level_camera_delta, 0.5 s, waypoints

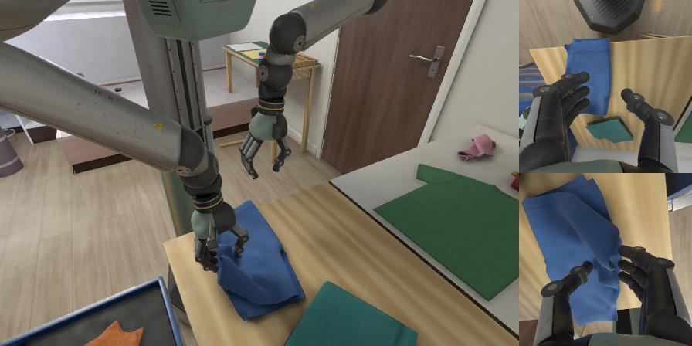R -79 531 408, 15 98 -9, -96 13 -24, 37, tips 0 -28 145, 23 27 147, 0 27 147, -23 26 147. L 12 413 589, -9 99 -11, 94 12 32, 47, tips 0 33 145, 23 -32 147, 0 -32 147, -23 -32 147. Base. Camera 594, 0 59 81, 100 0 0

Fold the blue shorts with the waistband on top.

R496501466514520489501t500499500i500501500m500501500r500501500 L500500500500500500501t500500500i500500500m500500500r500500500 B500500500
